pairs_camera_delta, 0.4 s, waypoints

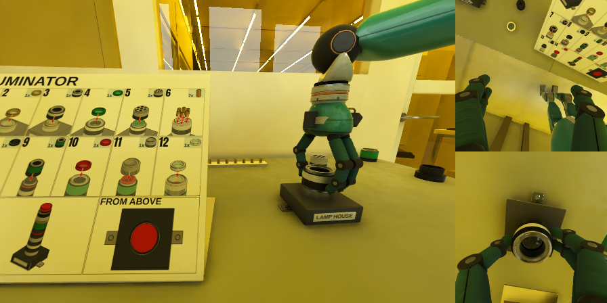R 188 53 317, 0 98 22, 30 21 -93, 61, tips 0 -40 146, 12 38 147, -12 39 147. L -404 -115 -18, -10 90 43, 92 -9 39, 126, tips 0 75 145, 12 -74 147, -12 -74 147. Base. Camera 192, 0 -98 -22

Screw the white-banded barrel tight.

R: position x=-1 y=+1 z=+0 rotation rx=-0.4 ry=-26.2 rz=-6.0 grip=+1 thumb thumb_x=+0 thumb_y=+0 thumb_z=+0 index index_x=+0 index_y=+0 index_z=+0 middle middle_x=+0 middle_y=+1 middle_z=+0 | L: position x=+0 y=+0 z=+0
